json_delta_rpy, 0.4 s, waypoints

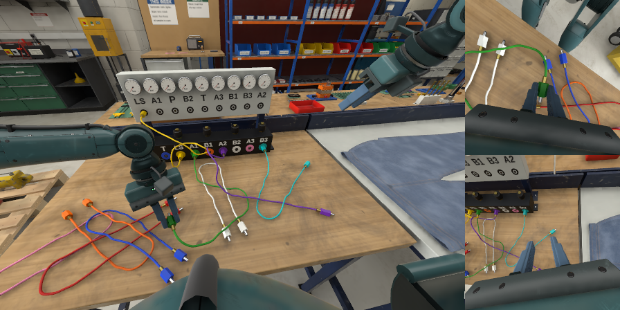R 459 -372 301, 51 13 -85, 25 -97 1, 32. L 333 112 81, -31 -12 -94, -37 93 0, 18. Base. Camera 114 -12 450, 77 -11 -63, -15 -99 0

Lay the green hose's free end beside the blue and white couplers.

{"right": {"position": {"x": -0.1, "y": -0.1, "z": 0.1}}, "left": {"position": {"x": -49.1, "y": -46.8, "z": -12.3}, "rotation": {"roll": 0.1, "pitch": 0.0, "yaw": -29.5}, "grip": 0.00}}
